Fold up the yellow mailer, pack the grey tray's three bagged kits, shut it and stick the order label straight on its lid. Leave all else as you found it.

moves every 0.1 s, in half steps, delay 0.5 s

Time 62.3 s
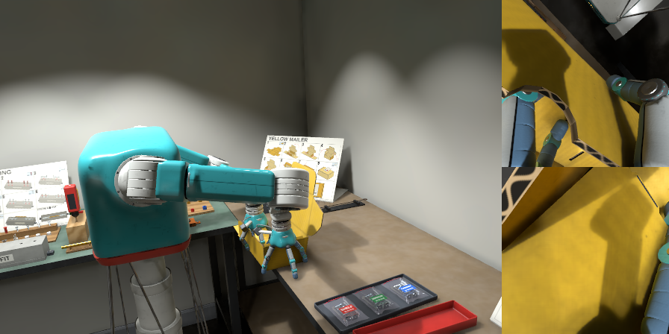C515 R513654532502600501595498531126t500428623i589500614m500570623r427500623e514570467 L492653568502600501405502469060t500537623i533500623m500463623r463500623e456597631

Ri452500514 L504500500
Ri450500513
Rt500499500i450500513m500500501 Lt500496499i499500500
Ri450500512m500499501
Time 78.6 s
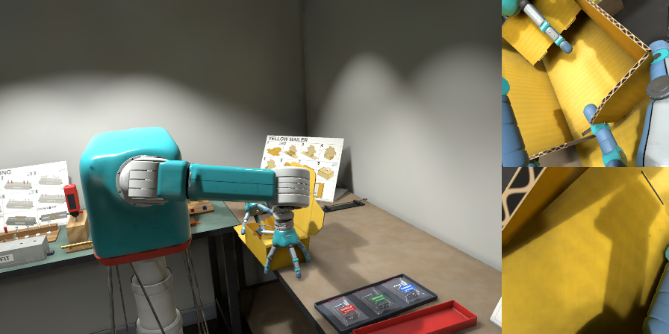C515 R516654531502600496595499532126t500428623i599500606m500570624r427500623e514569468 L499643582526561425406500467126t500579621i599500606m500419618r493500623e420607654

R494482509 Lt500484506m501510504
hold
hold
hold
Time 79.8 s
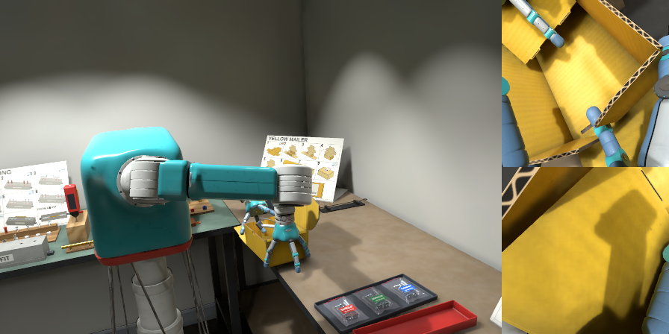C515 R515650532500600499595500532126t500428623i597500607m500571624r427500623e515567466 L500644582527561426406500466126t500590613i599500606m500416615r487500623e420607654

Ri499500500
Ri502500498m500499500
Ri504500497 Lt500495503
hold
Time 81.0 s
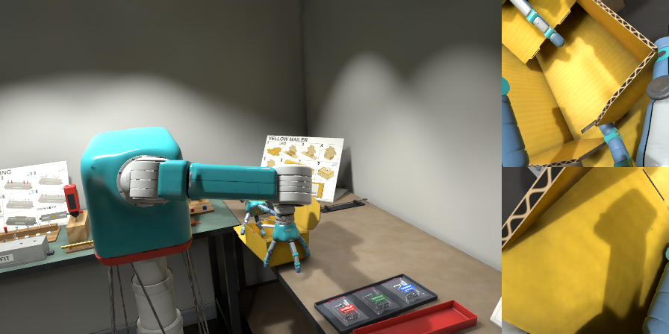C515 R515650531500600499595500533126t500429624i596500608m500570624r428500624e515567466 L499643582526561426406500466126t500583618i599500606m500418617r473500624e420607654

Ri472500498m500491499r515500499 Lr499500499
Rt500508494i484500498m500496500 Lr498500499
R498494506500500500500t500507494i489500498m500495500 Lt500499501
Ri491500498m500494499 Lr498500500
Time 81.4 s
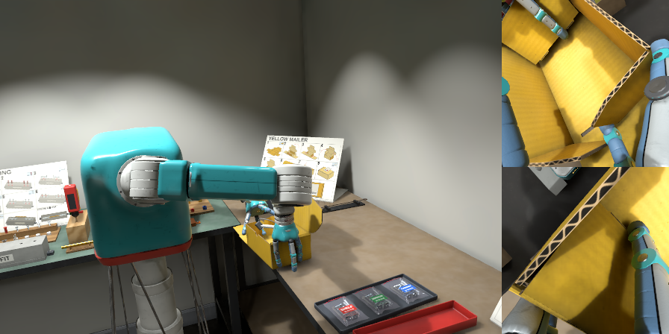C515 R515650531500600499594500534018t500500625i544500632m500531632r468500632e515567466 L500644583527561426406500465126t500581620i599500606m500417617r473500624e420607654

Rt500510491i503500500m500491499r498500500
Ri508500501
Rt500511490
Ri508500500
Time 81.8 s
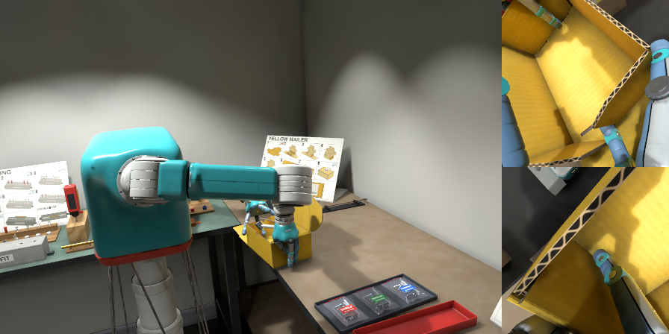C515 R515650531500600500594500533000t500519614i519500631m500526632r482500631e515567466 L500644583528561426406500465126t500581620i599500606m500417617r472500623e420607655

Ri508500500
Ri505500500
Ri500500499
hold
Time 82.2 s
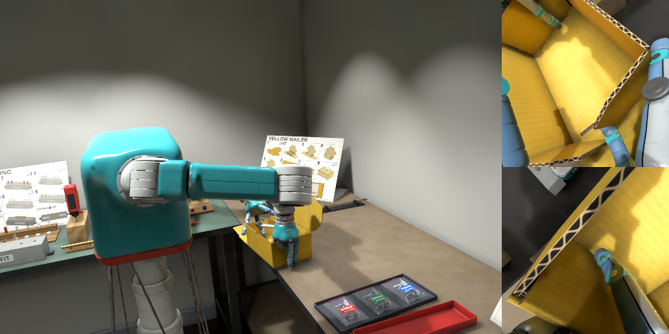C515 R515649531500600500594500533000t500520614i526500632m500527632r484500631e515567466 L500644583528561426406500465126t500582619i599500606m500417617r472500623e420607655

hold
hold
Rt500506495i483500499m500490498r501500499
Ri482500499m500489497
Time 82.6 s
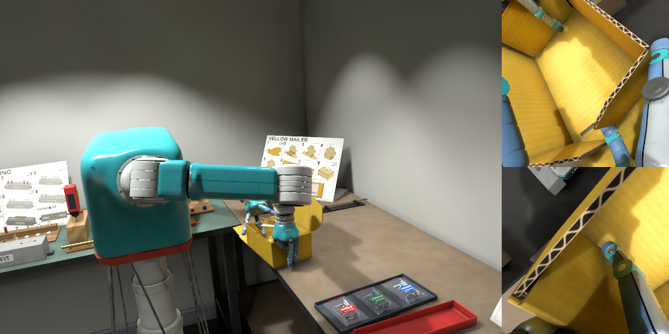C515 R515649531500600500594500533000t500520614i533500632m500527632r485500630e515567466 L500644583528561426406500465126t500582619i599500606m500417617r472500623e420607655

Rt500506494i480500497m500489497r501500499
Rt500507493i488500498m500492497r494500501
Rt500507493i491500498
Rt500505495m500492497
Rt500504495i492500498m500490497
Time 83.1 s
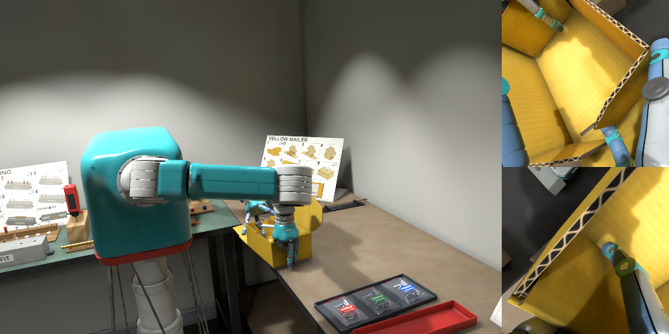C515 R515649531500600500594500533000t500520614i528500632m500526632r487500630e515567466 L500644583528561426406500465126t500582619i599500606m500417617r472500623e420607655

Rt500505495i491500498
Rt500506494m500490498
R499494502t500506493i490500497m500489497
R504490495500498500500i492500498
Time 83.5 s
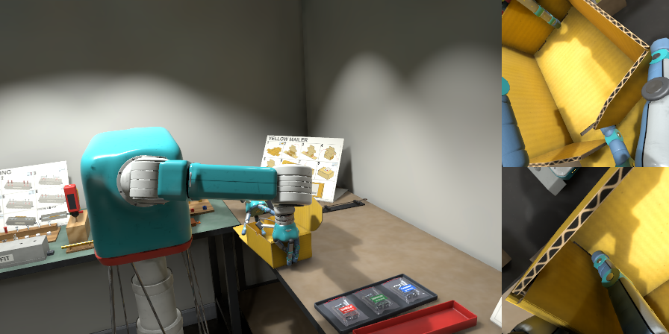C515 R515649531500600500594500533000t500521612i519500631m500524630r488500629e515567466 L500644583528561426406500465126t500582619i599500606m500417617r472500623e420607655

R506486491t500506493i488500496m500488497 Lr501500501
Rt500507492i490500497
R501494498i491500497m500488497 Lm500505503
Rt500507492i493500497 Lm501505502
Ri494500498m500487496 Lm500505503r502500500
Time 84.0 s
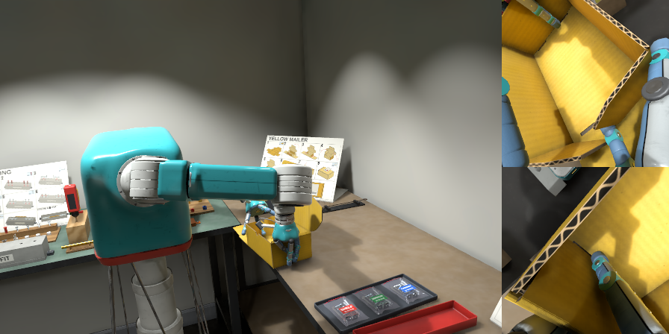C515 R515649531500600500594500533000t500521612i518500631m500523630r488500630e515567465 L500644583527561426406500465126t500582620i599500606m500418617r472500623e420607654

R497500501t500507491i493500498
R497508501m500486496 Lr502500499
R497514501t500508492m500486496
R499518504t500507493m500486495
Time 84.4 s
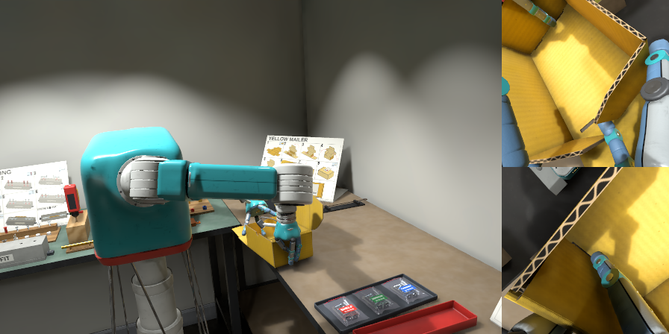C515 R516648530500600500594500534000t500521611i518500631m500523630r488500630e515566464 L500644582527561426406500466126t500581620i599500606m500420618r472500624e420607654

R499516504t500506494m500497498 Lr499500500
Rt500505495i491500497m500501499
Rt500504496i490500497m500501499 Lr497500501
Rm500500499
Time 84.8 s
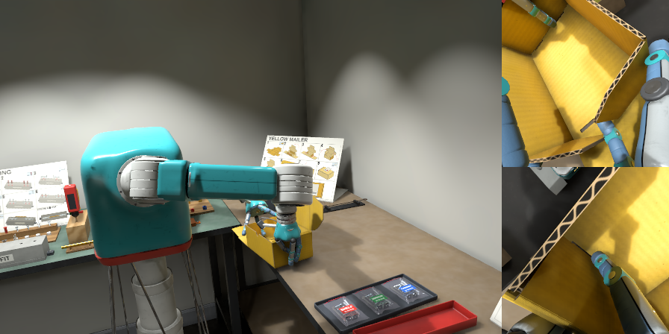C515 R516649530500600500594500534000t500521610i519500631m500522630r488500630e515567464 L500644582527561426406500466126t500581620i599500606m500420619r474500623e420607654

hold
R500500500498500495500t500503497i489500497m500499500
R504500501501500487500e501490507
R506500502503502482500
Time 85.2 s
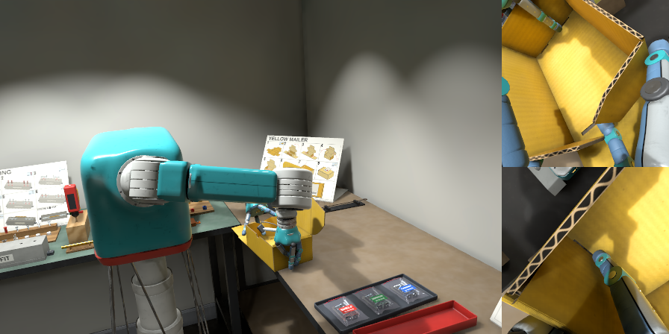C515 R516652530499600501594500535000t500523609i520500631m500525629r488500630e515569464 L500644582527561426406500466126t500581620i599500606m500419618r473500623e420607654

R507500503505502478500i488500497m500498500
R507502503505502478500t500501497
R507504503505502478500i487500497
R507506503504502480500i486500496m500497500
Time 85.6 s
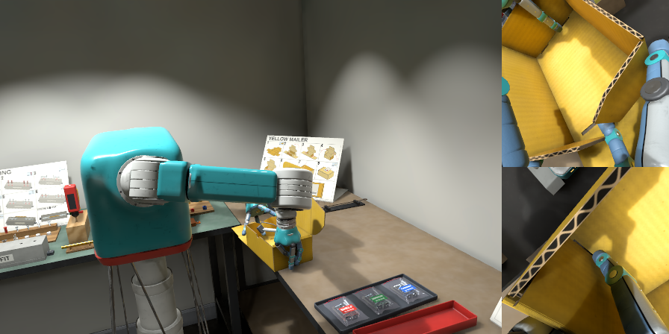C515 R517652530503600502593497535000t500524609i520500631m500526629r488500630e515568464 L500644582527561426406500466126t500581620i599500606m500419618r472500624e420607654

R506508502502504484500i487500496
R504508501501504487500i486500496
Rt500501499i487500496 Lr501500500
Ri486500496
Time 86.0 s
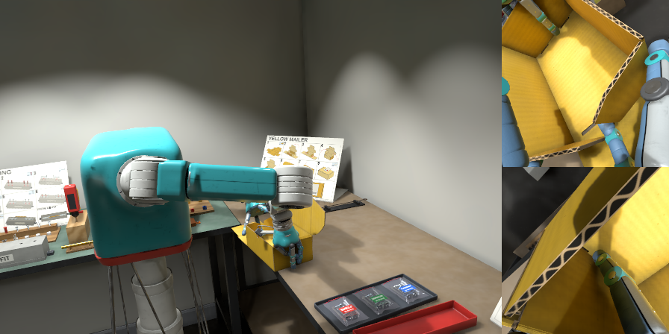C515 R518652531516598508592482535000t500524607i520500631m500526629r488500630e515567463 L500644582527561426406500466126t500581620i599500606m500419618r472500624e420607654

Lr502500499
Ri486500495
R502506501496504494500
R504506501497504490500i485500495
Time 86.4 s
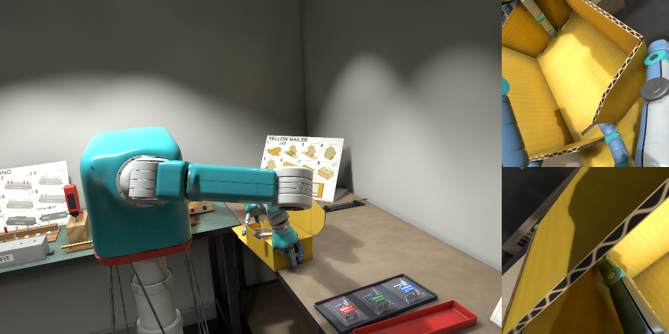C515 R519652532523597511590475534000t500524607i519500631m500526629r488500630e515568462 L500644582527561426406500466126t500580620i599500606m500419618r473500624e420607654

R504506501499504487500 Lr499500501
R506506502499504487500m500497500
R506506502499506487500i484500495
R506506502499506487500
R506508502499504487500
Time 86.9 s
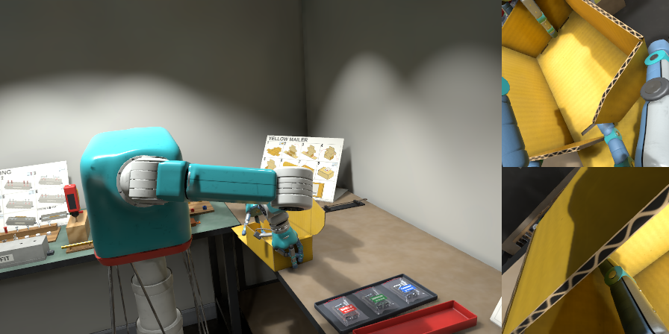C515 R519652532525596512590472534000t500524607i519500631m500526629r488500630e515568462 L500644582527561426406500466126t500580620i599500606m500419618r474500623e420607654

R506508502498504488500i483500495
R504508500497506490500
Ri482500494
Ri482500494
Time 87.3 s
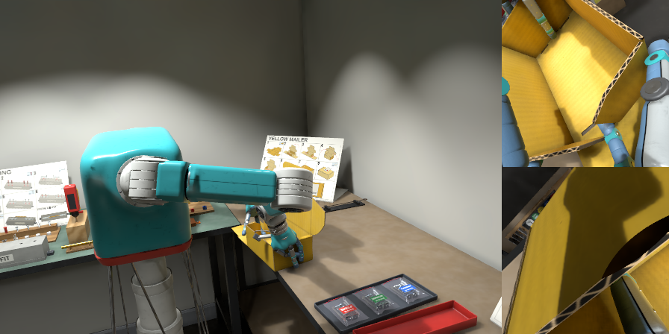C515 R520652532530594514588467533000t500524607i520500631m500526630r487500630e515569461 L500644582527561426406500466126t500580620i599500606m500419618r473500624e420607654

hold
Ri482500494
R504510501497506492500i481500494
R504510501497506490500
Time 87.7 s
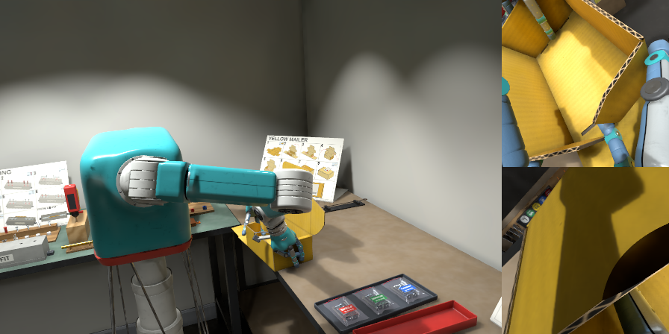C515 R520652532533593515587464533000t500524607i519500631m500526630r487500630e515569461 L500644582527561426406500466126t500580620i599500606m500419618r473500624e420607654

R504512501498504488500
R506514502499504487500i482500494
R506516500499506487500
R506520500499506487500m500496499
R506522500499506487500m500495499 Lr500500499
R506524500m500494499
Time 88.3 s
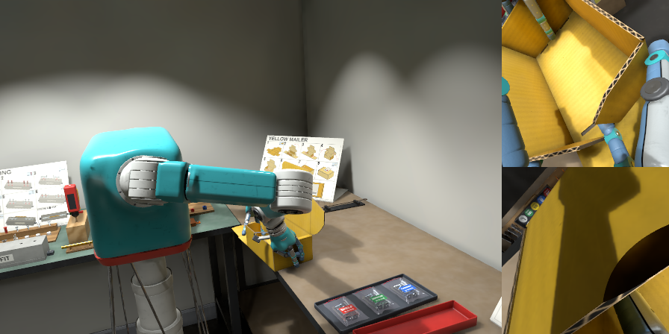C515 R520652532534592517586462533000t500524607i519500631m500526630r487500630e515569461 L499644582527561426406501466126t500580620i599500606m500419618r473500624e420607654

R506526500498506488500m500494499
Ri483500494m500493499
R504524500496508488500m500493499
Ri483500493m500492499
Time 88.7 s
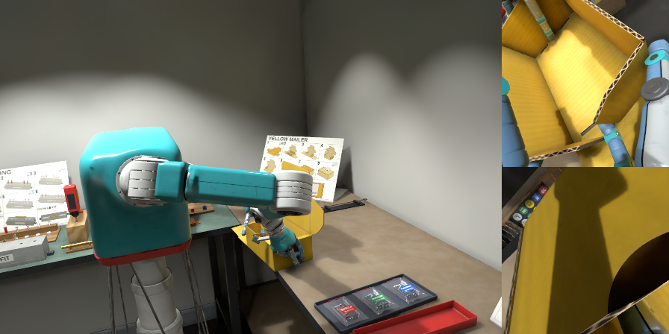C515 R520652532537591519585459533000t500524607i518500631m500525630r487500630e514570460 L499643582527561426406501466126t500580620i599500606m500419618r473500624e420607654

Ri482500493m500492498
Rt500508492i508500500m500491498
Rt500509492m500490499
Rt500509492m500490500
Ri508500500m500488499
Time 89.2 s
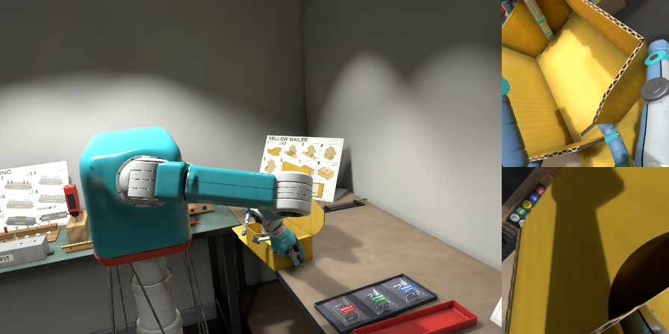C515 R521652532537591520585458532000t500523608i518500631m500524630r487500630e514570460 L499643582527561426406501466126t500580620i599500606m500419618r473500623e420607654

Rt500508491i507500499
Rt500509491i507500499m500484497
Rt500508491m500485497
Rt500507491m500486497
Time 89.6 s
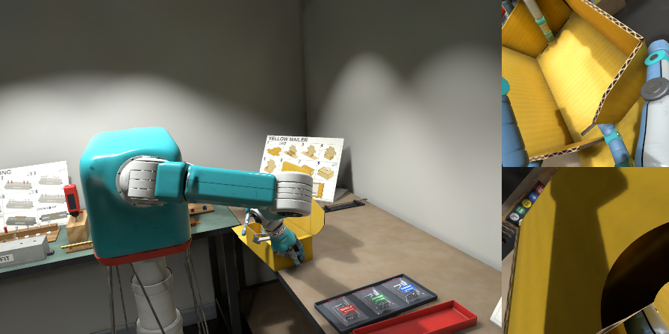C515 R521652532538590520585458532000t500525608i525500631m500527631r487500630e514570460 L499644582527561426406500466126t500580620i599500606m500419618r473500623e420607654

Rt500506491
hold
hold
R501518498490504503500e500502522
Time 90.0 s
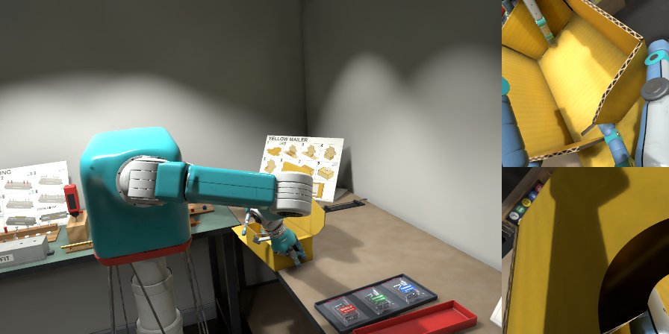C515 R521652532538590520585457532000t500525609i534500630m500529632r487500630e514570460 L499644582527561426406500466126t500580620i599500606m500419618r473500623e420607654

R501510498483502515500e503486525
R504500500482500519500e503482525
R504490500485500522500i502500498r499500500
R501484498485498526500i507500498
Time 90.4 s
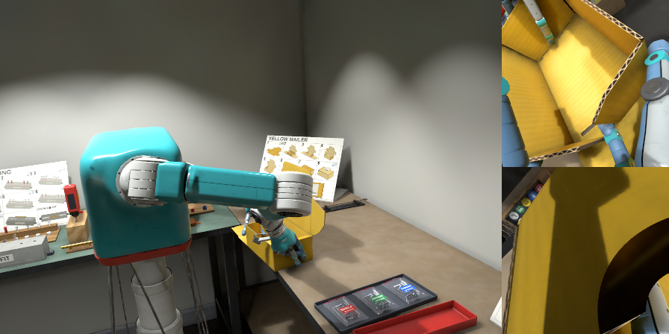C515 R521652532538590520585457532000t500525608i536500630m500528632r487500630e514570460 L499644582527561426406500466126t500580620i599500606m500419618r473500623e420607654

R498478499485496526500i507500498
R500476500485496526500i505500498
R500478500487496527500i498500498 Lr500500501
R500486500493498519500i493500499
